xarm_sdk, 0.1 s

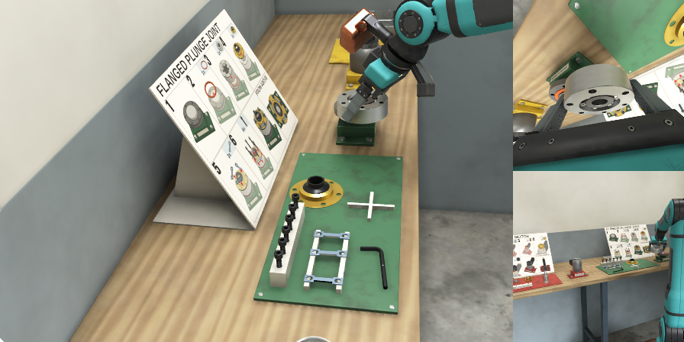R 600 -421 906, 44 -29 -85, 55 83 0, 99. Camera 654 687 1427, 13 -85 -51, -99 -11 -8
arm.set_servo_cartesian([600.5, -420.9, 906.2, 179.9, 32.2, 146.4])
arm.set_gripper_position(764)

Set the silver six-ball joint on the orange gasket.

arm.set_servo_cartesian([604.3, -477.6, 924.4, 180.0, 32.6, 144.0])
arm.set_gripper_position(687)
